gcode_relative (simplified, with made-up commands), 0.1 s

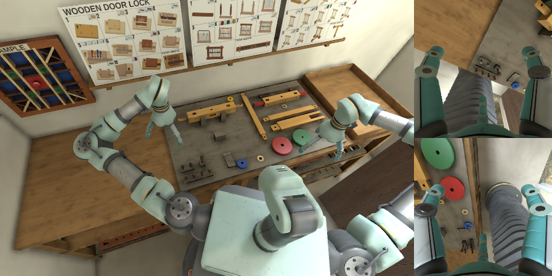R 473 -232 1045, 1 1 -100, -100 0 -1, 142, tips 0 -81 147, 70 40 146, -70 41 147. L 371 399 1067, 0 0 -100, 100 1 0, 142, tips 0 82 147, 71 -41 147, -71 -41 147. Base. Camera -92 125 1780, 55 12 -83, 24 -97 2

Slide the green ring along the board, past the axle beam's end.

M100 (base) -1.8 7.3 -3.1
